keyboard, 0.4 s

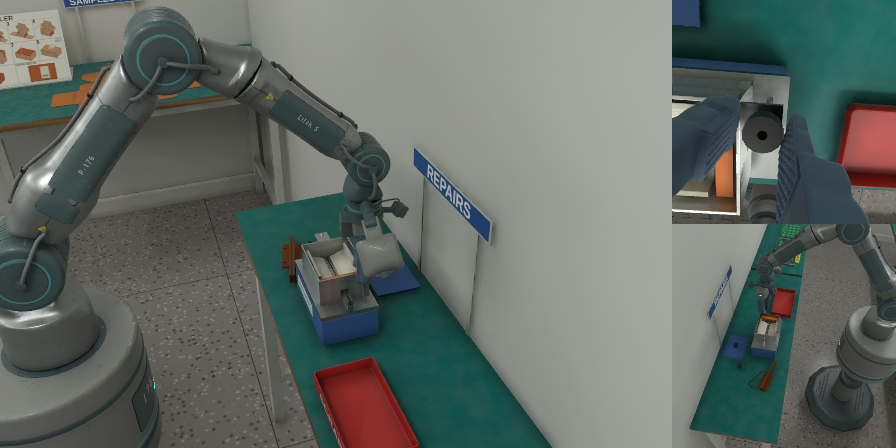R 30 741 998, -1 100 0, 9 0 -100, 31. Base. Camera 898, -2 53 85, 100 3 0

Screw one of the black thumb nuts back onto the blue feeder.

> f1 w1 x9
